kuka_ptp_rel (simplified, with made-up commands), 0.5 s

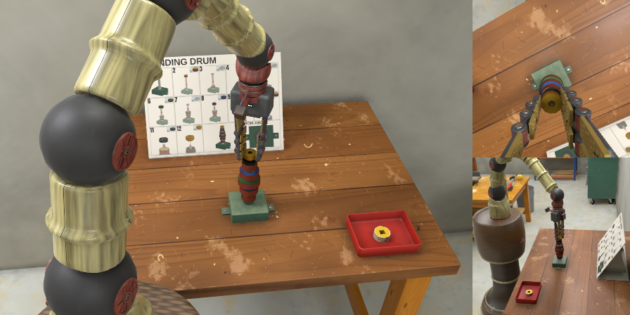R joints 18 14 30 88 0 48 -7, 584 -174 1011, 0 0 -100, 18 98 0, 31. Torso joints 260. Camera -368 -258 1783, 76 10 -64, 13 -99 1

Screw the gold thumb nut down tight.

PTP_REL {A1 0.11, A2 0.22, A3 0.00, A4 -0.27, A5 0.45, A6 0.25, A7 57.45}
GRIP(21.5)
